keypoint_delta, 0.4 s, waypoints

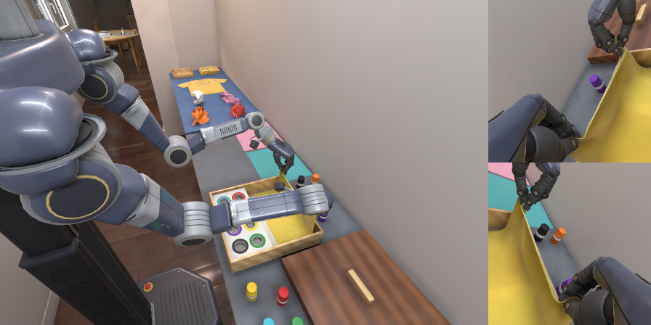R 224 618 501, 5 99 9, 54 -10 84, 0, tips 14 50 120, 22 54 126, 4 56 126, -12 48 122, -27 51 109. L 156 604 701, 10 99 -3, -94 10 32, 0, tips 16 -47 123, 22 -55 127, 2 -46 125, -13 -47 121, -28 -48 109. Base. Camera 750, 0 63 78, 100 1 0

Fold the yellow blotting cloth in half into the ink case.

R491522499496500492496502492t506524486i497479490m500489494r500500500l500500500 L491526494493501502493502502t504468481i497527488m503509495r500500500l500499500 B500500500
